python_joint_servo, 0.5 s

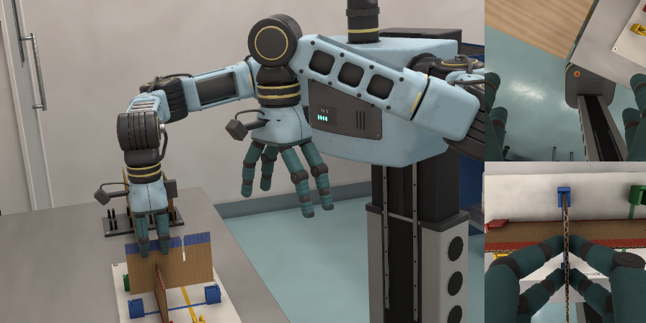R joints 83 24 -84 80 -97 93 -10, 524 -92 137, -2 -2 -100, -42 -91 3, 0, tips 19 -5 130, 19 7 130, -19 8 131, -19 -5 131. L joints 88 47 -63 98 -88 115 -39, 474 223 294, 0 0 -100, 0 -100 0, 112, tips 19 66 131, 19 -66 131, -19 -66 131, -19 66 131. Torso joints 744. Base. Camera 1075 920 607, -58 -77 -27, -78 62 -7
right.servo_j([1.441, 0.423, -1.462, 1.400, -1.693, 1.630, -0.168])
right.gripper.move(0.000)
right.move_thumb(0.019, -0.005, 0.130)
right.move_index(0.019, 0.007, 0.130)
right.move_middle(-0.019, 0.008, 0.131)
right.move_ring(-0.019, -0.005, 0.131)
left.servo_j([1.530, 0.819, -1.104, 1.712, -1.536, 2.006, -0.676])
left.gripper.move(0.112)
left.move_thumb(0.019, 0.066, 0.131)
left.move_index(0.019, -0.066, 0.131)
left.move_middle(-0.019, -0.066, 0.131)
left.move_ring(-0.019, 0.066, 0.131)
torso.move(0.744)
base.move(0.000, 0.000, 0.000)

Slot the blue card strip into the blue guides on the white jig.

right.servo_j([1.380, 0.421, -1.497, 1.384, -1.737, 1.557, -0.177])
right.move_thumb(0.019, 0.013, 0.120)
right.move_index(0.019, -0.022, 0.110)
right.move_middle(-0.019, -0.023, 0.110)
right.move_ring(-0.019, 0.025, 0.109)
